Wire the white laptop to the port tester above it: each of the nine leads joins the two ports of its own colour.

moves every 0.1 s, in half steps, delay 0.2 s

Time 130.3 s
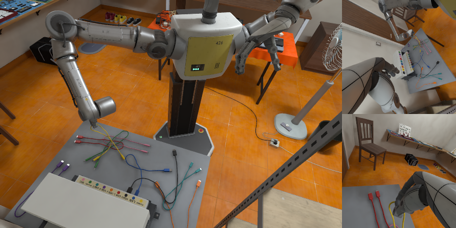C549 R404695399480597485441500581000t519546623i520556625m507549567r489547560e398585430 L571587378510586450599492507104t509510633i525388635m507387635r489387631e658539457

R513420471t505532480
R513420471t505532480e530444501
R513420471t505532480e530448503
R513420471t504529482i506473479e526454505
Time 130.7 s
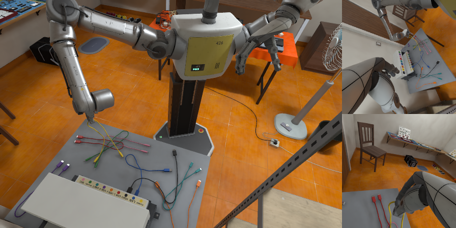C549 R407679393481597486442500581000t519546623i520556625m507549567r489546560e404570430 L571587378510586450599492507104t509510633i525388635m507387635r489387631e658539457

R515420472t505532480i507471476e523462508
R515420472t505532480e523466508
R517422468t504529482i506473479
R520426465t505532480i507471476
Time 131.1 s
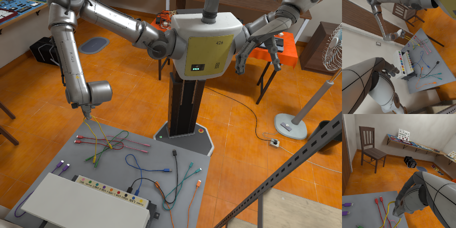C549 R410662386481597486442500581000t519546623i520556625m507549567r489546560e410560431 L571587378510586450599492507104t509510633i525388635m507387635r489387631e658539457

R532438460t505532480
R544454452t505532480e504514462
R554476445499500502500t505532480e519508440
R561490444t505532480e537494429
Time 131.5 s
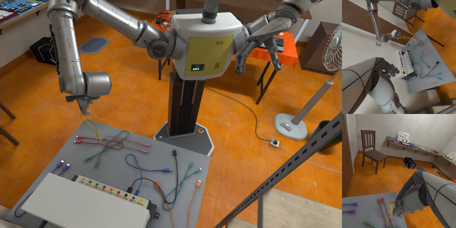C549 R414647379481597486442500581000t519546623i520556625m507549567r489546560e413556432 L571587378510586450599492507104t509510633i525388635m507387635r489387631e658539457

R565500444t505532480e555484424
R567506445t505532480e565480426
R560522451t505532480e557496427
R550540457t505532480e538520432
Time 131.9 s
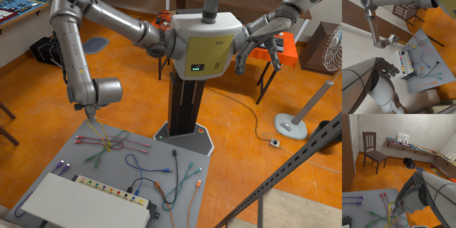C549 R426645367479597486442499581000t519546623i520556625m507549567r489546560e420555418 L571587378510586450599492507104t509510633i525388635m507387635r489387631e658539457

R526556481t505532480e506538452
R499564511t505532480e486538478
R473556540t505532480
R459536560t505532480
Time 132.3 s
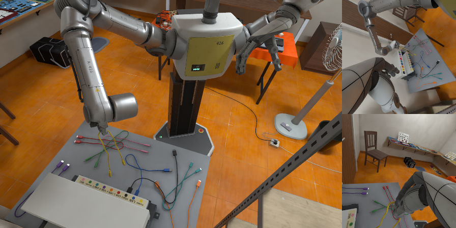C549 R436652358479597486442499581000t519546623i520556625m507549567r489546560e429557405 L571587378510586450599492507104t509510633i525388635m507387635r489387631e658539457

R454526571t505531480
R454526571t504530481i506472478e446524550
R456530568t505532480i507471476
R456534563t505532480
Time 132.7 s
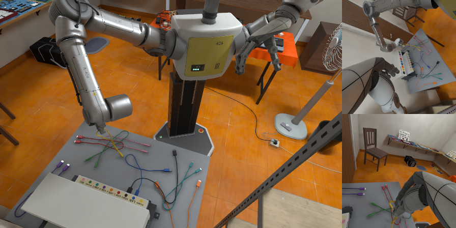C549 R429661368480597485441500581000t519546623i520556625m507549567r489546560e419563411 L571587378510586450599492507104t509510633i525388635m507387635r489387631e658539457

R460534559t505532480
R464532554t504529482i506473479e452550548
R467532553502500501500t505532480i507471476e479514532
R463538556t504530482i506473479e510470511
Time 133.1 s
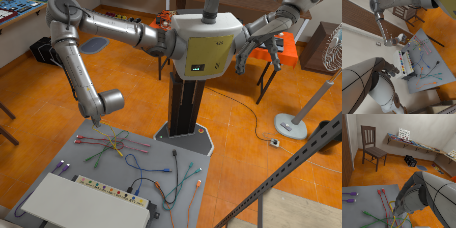C549 R419669381481597485441501581000t519546623i520556625m507549567r489546560e406572423 L571587378510586450599492507104t509510633i525388635m507387635r489387631e658539457

R463540558t504531481i506472478e519460502
R464550558t505532480i507471476
R465556552t505532480
R467564549t505532480
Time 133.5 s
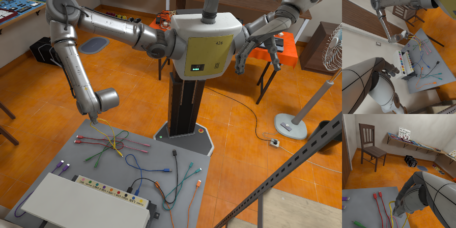C549 R412677391480597485441500581000t519546623i520556625m507549567r489546560e406570427 L571587378510586450599492507104t509510633i525388635m507387635r489387631e658539457

R468566545t505532480
R472568542t505532480
R475568539t505532480
R481572533t505532480
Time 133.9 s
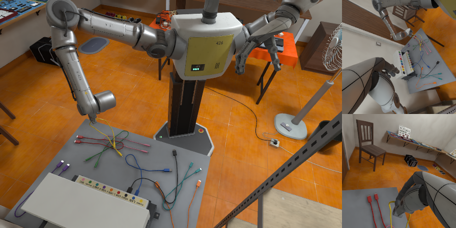C549 R405690401480597486441500581000t519546623i520556625m507549567r489546560e403575428 L570587378510586450599492507104t509510633i525388635m507387635r489387631e658539457

R487568525t505532480
R493542515t505532480
R498514508t505532480
Rt505532480
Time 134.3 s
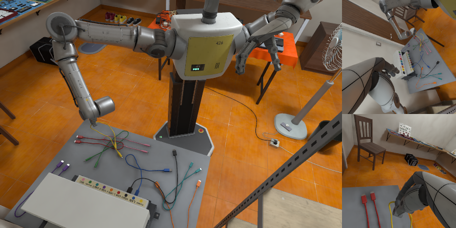C549 R400705407481597486441500581000t519546623i520556625m507549567r489546560e396590432 L571587378510586450599492507104t509510633i525388635m507387635r489387631e658539457

R504496502t504527484i506475481r500501499
Rt503522488i505479486m500501498r500501498
Rt502517492i503484490
R500498500t502517492m500500499r499500500
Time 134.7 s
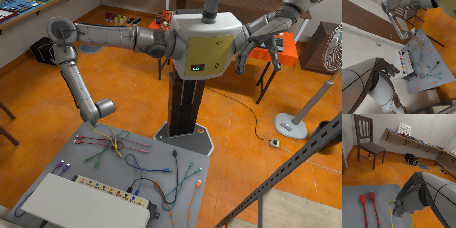C549 R400708408480597486441500581000t519546623i520556625m507549567r489547560e395593433 L571587378510586450599492507104t509510633i525388635m507387635r489387631e658539457

Rt502517492m500499501r500500501
Rt502517492
Rt502517491
Rt502517491
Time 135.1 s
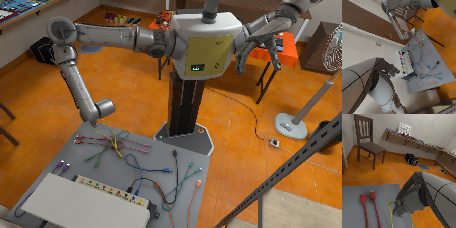C549 R400708408480597486441500581000t519546624i520557625m507549566r489547559e395593433 L571587378510586450599492507104t509510633i525388635m507387635r489387631e658539457

Rt502517491m500500501
R498518505t502517491
R496552509t502517491
R490574517t502519490i503482488
R483578527t502519490
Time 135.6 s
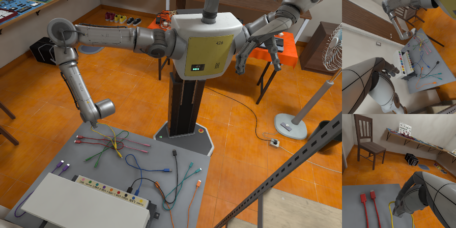C549 R399710408480597486441500581000t519546624i520557625m507549568r489547560e395595434 L571587378510586450599492507104t509510633i525388635m507387635r489387631e658539457

R481564531t503522488i504479486
R484548530t503524486i505477483r500499501
R491528520t504527484i506474481
R497510512t504530481i506472478
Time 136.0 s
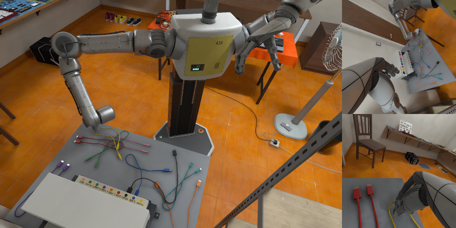C549 R396725413480597486441500581000t519546624i520557625m507549568r489547560e392610439 L570587378510586450599492507104t509510633i525388635m507387635r489387631e658539457

Rt503525486i505477483m500500499r500501499
Rt503520490i504481488m500501499
Rt502517492i503484490
Rt502514493i503487492m500500501r500499501
Rt500503497i501498496m499501504r500498505
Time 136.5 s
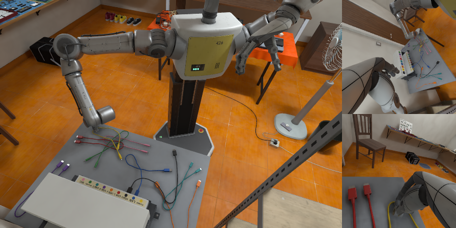C549 R395728415480597486441500581000t519545624i520556625m507549567r489547559e391613440 L571587378510586450599492507104t509510633i525388635m507387635r489387631e658539457

Rt498491498i499509498m499498510r500497509
Rt498488499i498513499m500498507r500499508
Rt498488500i498512501m500499504r500499506
Rt499494501i499505501m500500502r500499504
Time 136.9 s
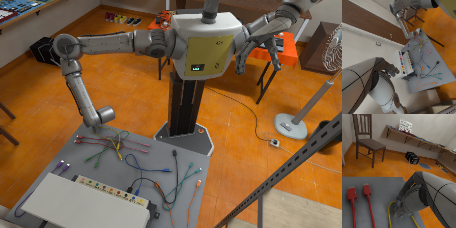C549 R395728415480597486441500581000t518541622i519561622m507548574r489544567e391613440 L571587378510586450599492507104t509510633i525388635m507387635r489387631e658539457

Rm500500502
Rm500500502
Rm500500502
Rm500500502
Rm500500502
Rm500500502
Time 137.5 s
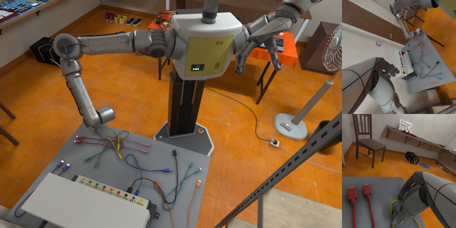C549 R395728415480597486441500581010t517532623i518569624m507547578r489543572e391613440 L571587378510586450599492507104t509510633i525388635m507387635r489387631e658539457

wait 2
R502486501
R503468499500498500500
R516464485501482498500
R537474468504458495500
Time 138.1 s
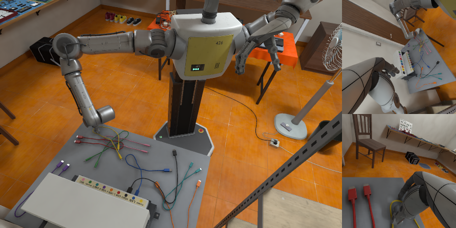C549 R395726414480597486441500581010t517532623i518569624m507547580r489543572e391612440 L571587378510586450599492507104t509510633i525388635m507387635r489387631e658539457

R550484453507440494500
R558488445508432493500
R560490442510430493500
R560488442509430495500
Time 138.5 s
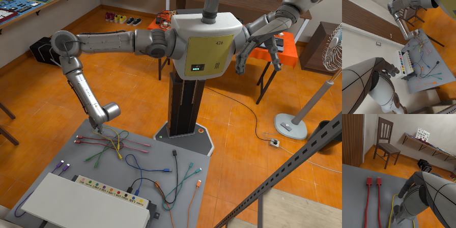C549 R403722407488598485419500559010t517532623i518569624m507547580r489543572e392608437 L571587378510586450599492507104t509510633i525388635m507387635r489387631e658539457

R562488442508430497500
R562488441510430498500
R562488441509430500500
R562488441509430500500
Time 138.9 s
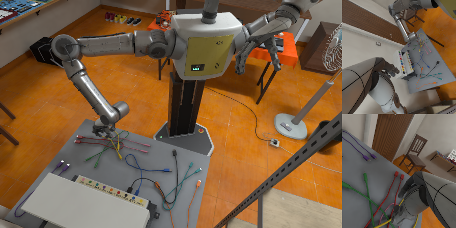C549 R415720394498599489401500512010t517532623i518569624m507547580r489543572e393611435 L571587378510586450599492507104t509510633i525388635m507387635r489387631e658539457

R561490444510432502500
R560490446509434504500
R549490456505446502500
R536492470504462502500
